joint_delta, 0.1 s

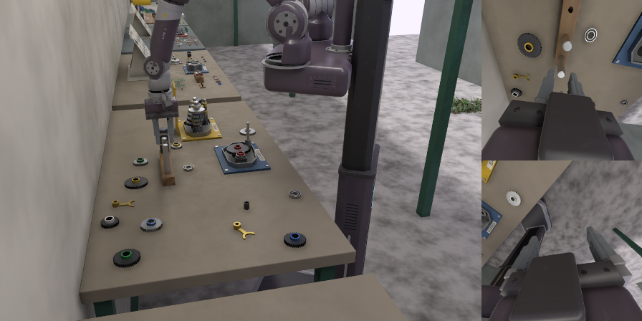R joints 54 16 15 124 1 26 -55, 239 -433 311, 0 0 -100, 0 -100 0, 94. L joints 11 30 52 79 0 20 -69, 414 255 148, -1 0 -100, -85 -53 1, 30. Torso joints 920. Base. Camera -217 1331 648, 31 -85 -43, -94 -33 -1

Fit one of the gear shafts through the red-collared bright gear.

L500542504473499480501500 B500500500
